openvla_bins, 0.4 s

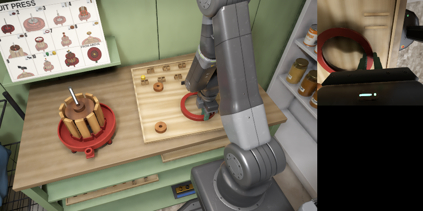R 207 45 1011, 5 66 75, 26 71 -65, 18. Base. Camera 833, -5 -66 -75

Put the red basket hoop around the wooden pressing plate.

104 105 94 128 128 128 0 128 128 128
